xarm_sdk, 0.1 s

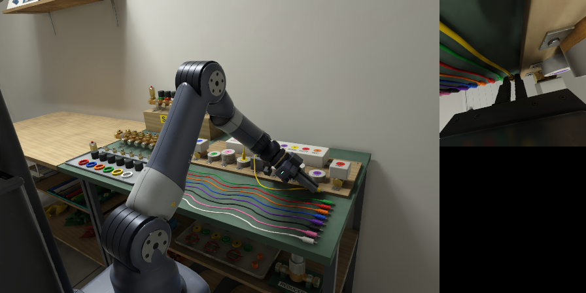R 565 -223 891, 9 -79 -60, 99 10 1, 12. Base. Camera -235 -432 1362, 77 53 -37, 54 -84 -8
arm.set_servo_cartesian([564.8, -223.1, 891.0, 179.3, 52.9, 95.4])
arm.set_gripper_position(89)
base.move(0.0, 0.0, 0.0)

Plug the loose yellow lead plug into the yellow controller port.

arm.set_servo_cartesian([571.9, -217.4, 936.6, 179.3, 46.9, 92.6])
arm.set_gripper_position(0)
